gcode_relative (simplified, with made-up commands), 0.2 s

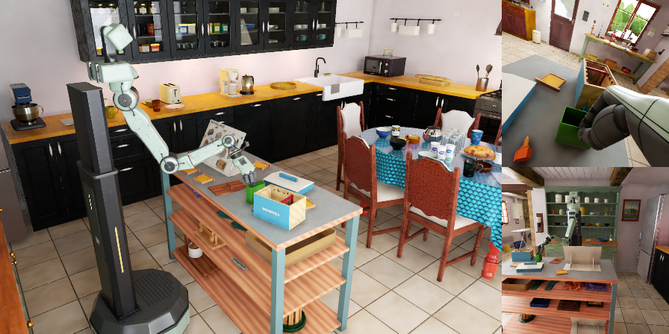R 570 -395 106, 26 -4 -96, -20 -98 -1, 0, tips 19 48 148, 22 64 150, 8 52 82, -14 49 73. Base. Camera -694 -1856 1007, 60 70 -39, 76 -65 -1

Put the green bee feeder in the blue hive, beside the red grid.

M100 (middle) 0.0 0.1 -2.3
M100 (ring) 0.0 1.0 -1.1
